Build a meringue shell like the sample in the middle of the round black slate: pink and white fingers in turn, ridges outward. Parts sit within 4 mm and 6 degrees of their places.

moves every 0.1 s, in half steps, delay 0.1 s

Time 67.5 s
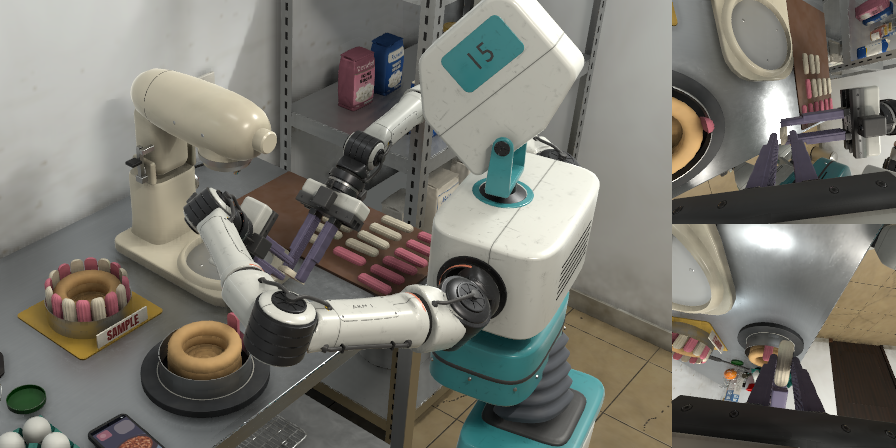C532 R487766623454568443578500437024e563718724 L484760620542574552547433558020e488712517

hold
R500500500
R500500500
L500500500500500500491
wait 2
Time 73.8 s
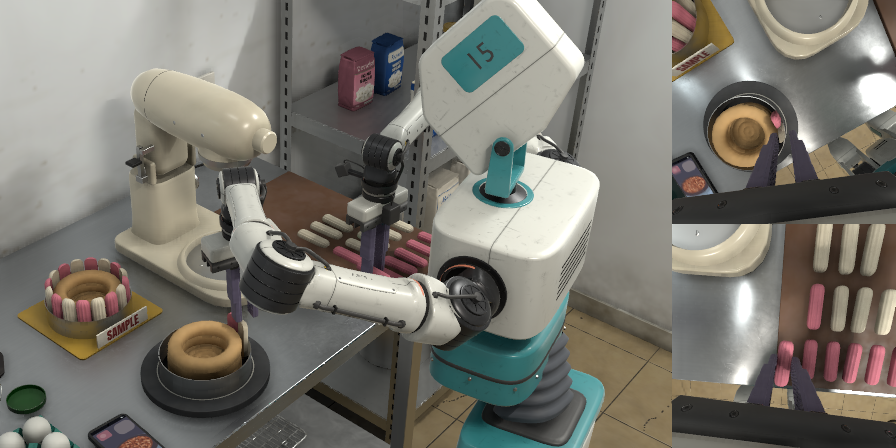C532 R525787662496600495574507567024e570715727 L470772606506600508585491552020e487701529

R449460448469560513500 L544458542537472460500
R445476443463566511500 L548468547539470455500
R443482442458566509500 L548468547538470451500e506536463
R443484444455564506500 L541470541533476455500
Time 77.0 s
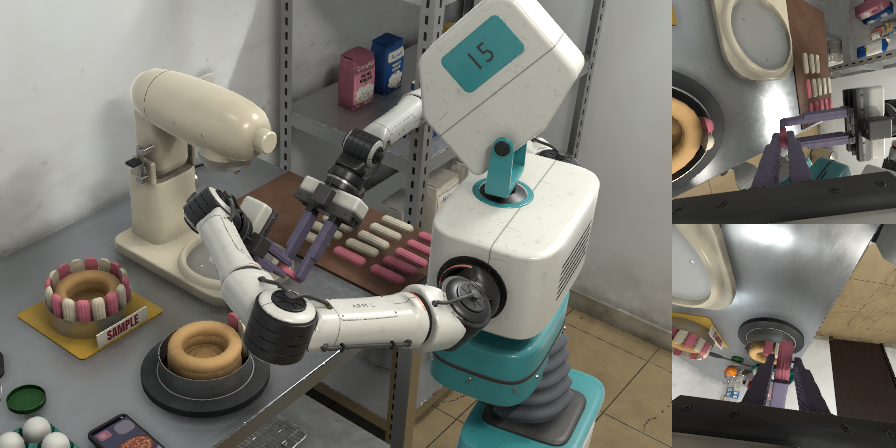C532 R487765623453567442578500437032e561722723 L484760620542575552547433558012e488712517

R507492510
R517476525502498499500
R521476550512490503500 L498500496500502504500
R520494578530476509500 L495500489498508510500
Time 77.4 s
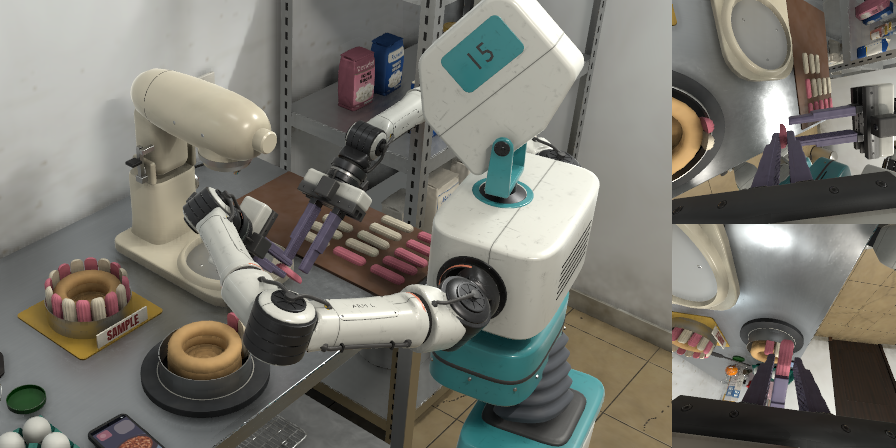C532 R489762627454568442579501438032e564721725 L484760620542575552547433558012e488712517

R515512596543462510500 L490502482494514518500
R507524603549454507500e520492511 L484502478492518523500
R503530605549450507500e510492504 L482502473490522528500
R505530604548448506500e505496502 L480502469487526531500
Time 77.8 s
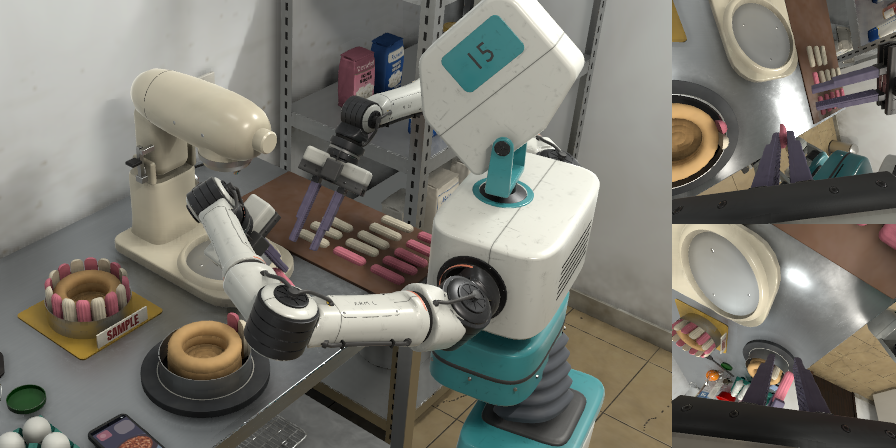C532 R492766651465583456593525474032e572720729 L481760615534584542566446553012e489709518

R506530606546446502500e499494498 L482502468485528530500
R505530609544444501500 L480500469484528529500
R504528607542442497500 L480500467484528529500
R506528606541442494500 L480500467483530527500
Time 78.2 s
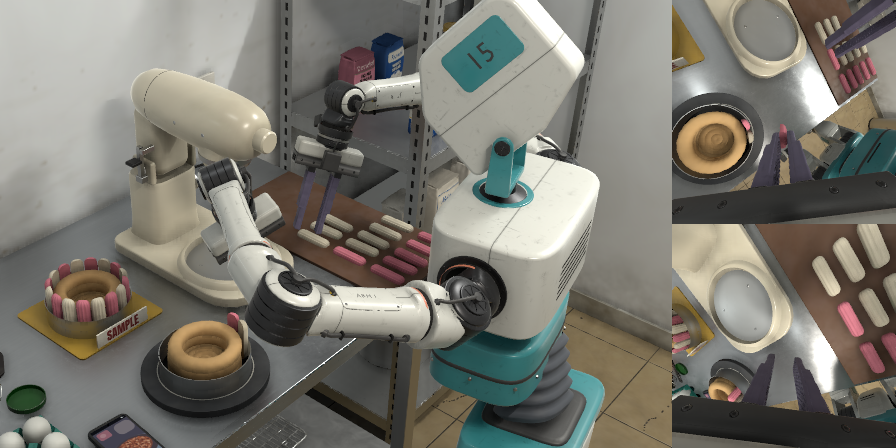C532 R493771672478593471594528518032e572719730 L477760609523593528584467543012e489706520

R506528606538440492500 L479500466482532525500
R505528609535440490500 L478498468482532523500
R505536598529444487500 L480498469481528521500
R504554581525454487500 L482498473482524519500
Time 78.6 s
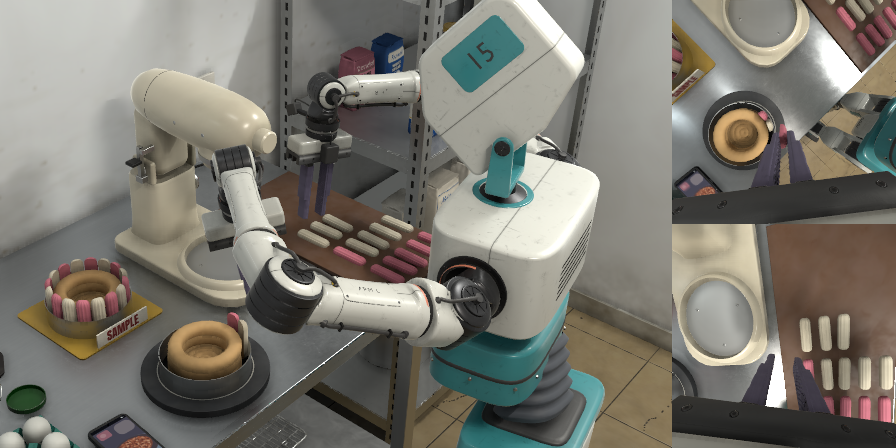C532 R495778697495600492574509567032e569720728 L472760600507599509597491522012e489701523

R502562556518468490500 L486498478486520513500
R501556528509484496500 L491500484489516509500e503486507
R499538509 L494500492493510505500
R501518502
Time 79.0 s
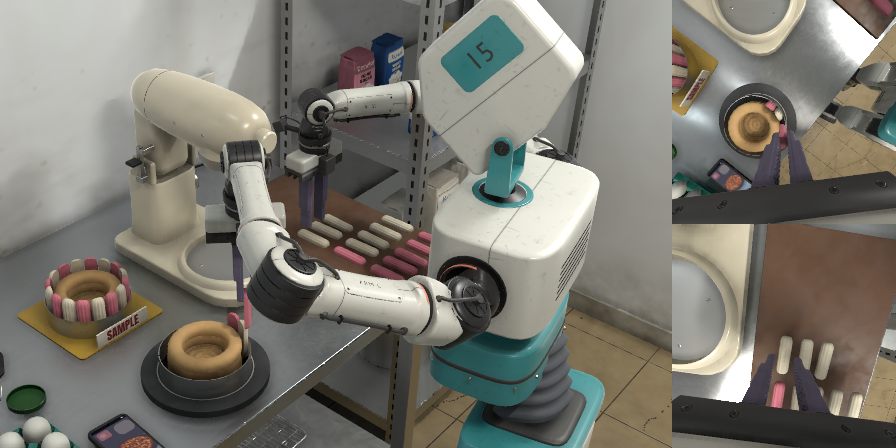C532 R496790705500600500563500578032e567724728 L470760597500600500599500510012e490699525

L499500498
hold
hold
R498508501 L500518500
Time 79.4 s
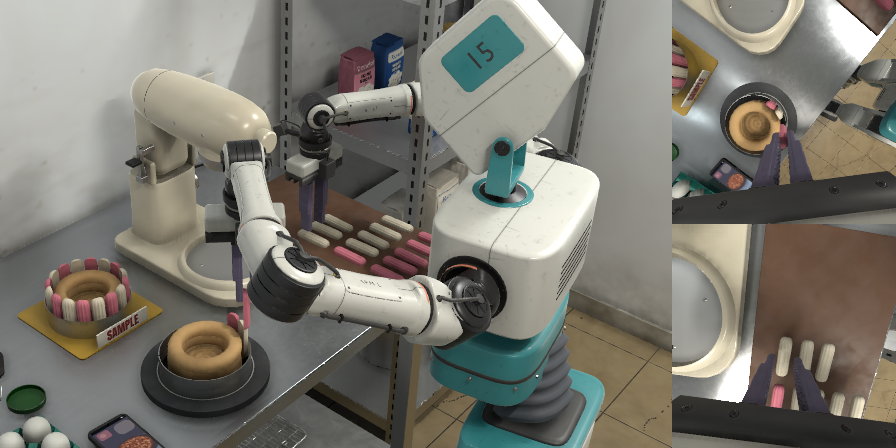C532 R495790705500600500563500578032e567724728 L470760597500600500599500510012e490699525

R498518501 L500536500
R500522500500498500500 L500548500
R500520500 L500550500
R500518500 L501552502
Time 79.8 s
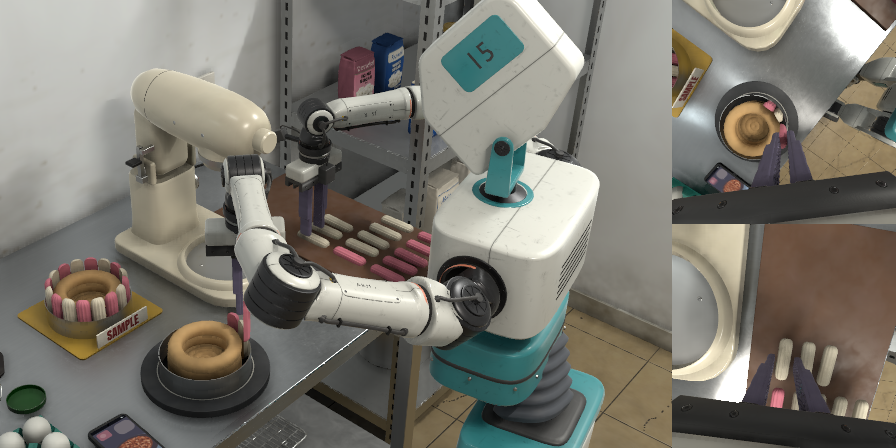C532 R495795705500600500562500578032e567726728 L470769597500600500599500510012e488703524

R500516500 L498552501
R500516500e497500499 L498548501
R500514500 L498538501
R500510500 L498526501501500502500
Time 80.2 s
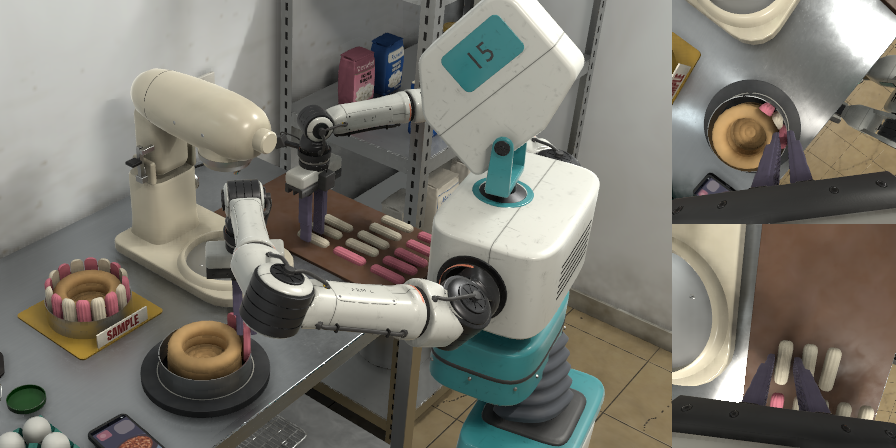C532 R495798705500600500562500578032e567727728 L469779597500600500599500510012e487706524

R502510499 L500518500e501498502
L500508500e502496504
hold
L500500500
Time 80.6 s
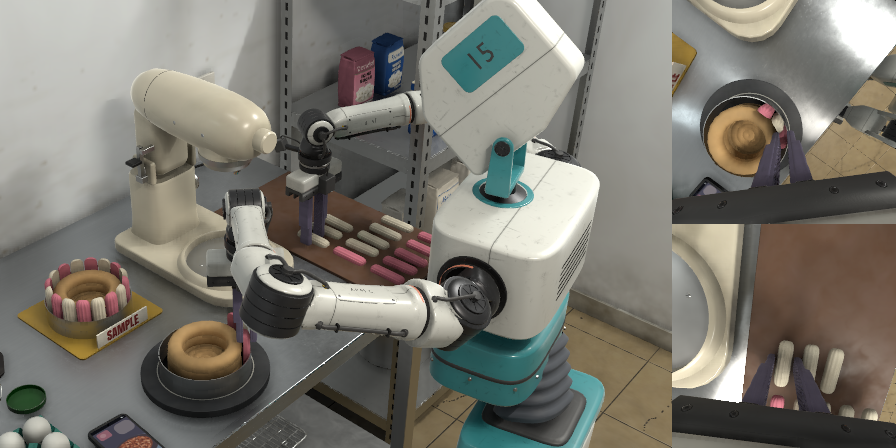C532 R495799705500600500562500578032e567728728 L469782597500600500599500510012e487706524

hold
R498500501500500500492 L500500500500500500508
hold
hold
hold
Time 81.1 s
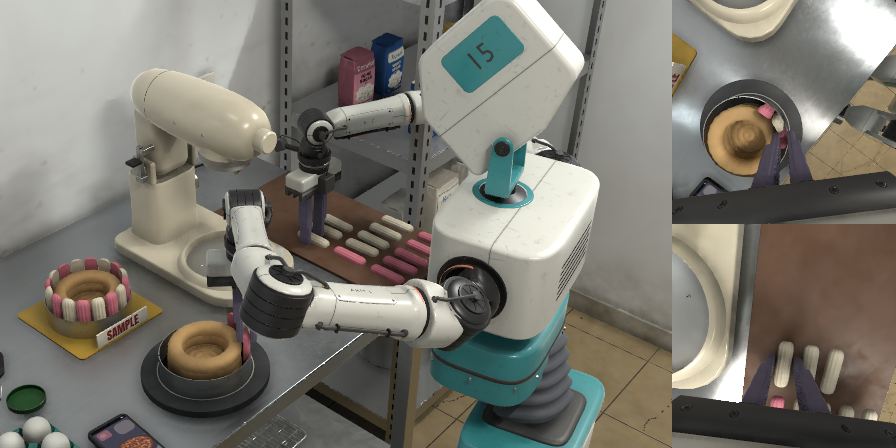C532 R495799705500600500562500578032e567728728 L469782597500600500599500510020e486706524

hold
hold
R502496499 L500496500
R502474499 L500472500
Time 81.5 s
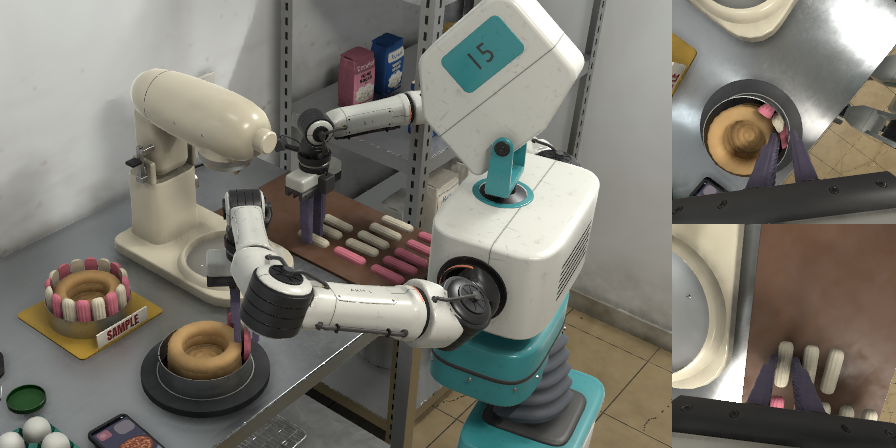C532 R495799705500600500562500578024e567728728 L469782597500600500599500510020e487706524

R499448494498504501500 L504446505503494497500
R498434475493516503500 L517438525515476485500
R497434451488528507500 L530444546527458471500
R496450424481544510500 L535456557533446460500
